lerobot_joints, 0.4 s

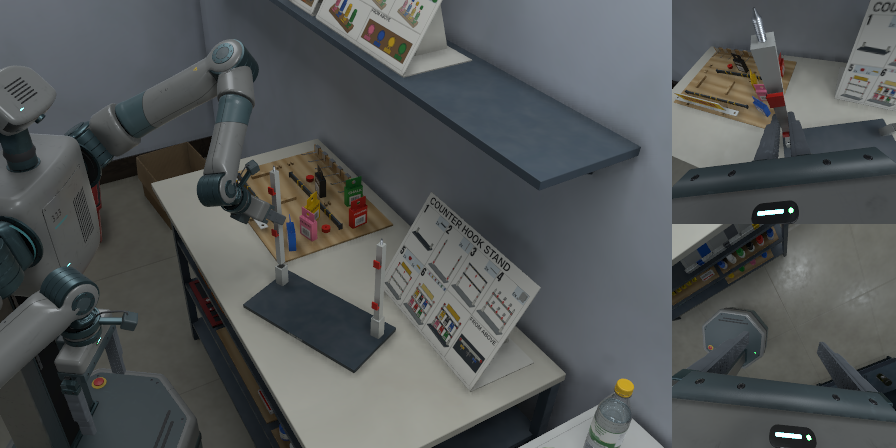R joints 103 83 -78 137 -70 105 -123, 354 -409 1014, 0 0 -100, 0 -100 0, 128. L joints 120 17 -120 122 -94 100 -25, 558 200 997, 37 61 -70, 86 -51 0, 15. Torso joints 634. Base. Camera 876 -1140 1999, -10 80 -60, 99 12 0
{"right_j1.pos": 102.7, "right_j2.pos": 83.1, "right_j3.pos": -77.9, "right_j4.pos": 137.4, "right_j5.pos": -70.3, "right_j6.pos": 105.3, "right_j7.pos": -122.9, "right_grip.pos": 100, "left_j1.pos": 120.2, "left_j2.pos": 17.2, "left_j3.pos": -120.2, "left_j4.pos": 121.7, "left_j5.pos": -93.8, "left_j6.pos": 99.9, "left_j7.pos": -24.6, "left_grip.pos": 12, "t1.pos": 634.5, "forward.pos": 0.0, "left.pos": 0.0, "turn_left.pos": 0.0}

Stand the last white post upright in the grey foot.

{"right_j1.pos": 102.7, "right_j2.pos": 83.1, "right_j3.pos": -77.9, "right_j4.pos": 137.4, "right_j5.pos": -70.4, "right_j6.pos": 105.3, "right_j7.pos": -122.9, "right_grip.pos": 100, "left_j1.pos": 119.0, "left_j2.pos": 16.7, "left_j3.pos": -120.9, "left_j4.pos": 121.9, "left_j5.pos": -94.8, "left_j6.pos": 99.8, "left_j7.pos": -22.7, "left_grip.pos": 0, "t1.pos": 634.5, "forward.pos": 0.0, "left.pos": 0.0, "turn_left.pos": 0.0}
